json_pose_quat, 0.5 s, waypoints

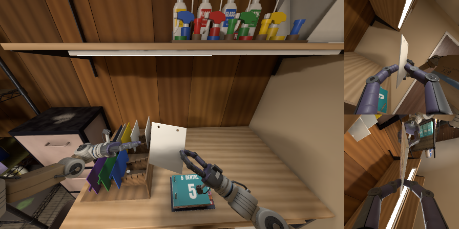R 385 -55 1160, 54 75 38, -82 38 42, 0, tips 0 -6 145, 0 8 146. L 446 133 1147, -4 -97 24, -80 18 57, 12, tips 0 14 146, 0 -14 146. Base. Head -2 32. Camera 106 -3 1502, 85 -3 -53, -3 -100 0
{"right": {"position": [0.385, -0.055, 1.160], "rotation": [0.631, -0.131, 0.540, 0.541], "gripper": 0.000, "thumb": [0.000, -0.006, 0.145], "index": [0.000, 0.008, 0.146]}, "left": {"position": [0.446, 0.133, 1.147], "rotation": [0.710, 0.541, -0.291, 0.344], "gripper": 0.012, "thumb": [0.000, 0.014, 0.146], "index": [0.000, -0.014, 0.146]}, "base": [0.000, 0.000, 0.000], "head": [-0.034, 0.559]}

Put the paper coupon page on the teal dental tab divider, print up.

{"right": {"position": [0.373, -0.074, 1.122], "rotation": [0.715, -0.332, 0.548, 0.280], "thumb": [0.000, 0.019, 0.128], "index": [0.000, -0.030, 0.119]}, "left": {"position": [0.462, 0.225, 1.108], "rotation": [0.496, 0.783, -0.200, 0.317], "gripper": 0.011}, "head": [-0.032, 0.560]}
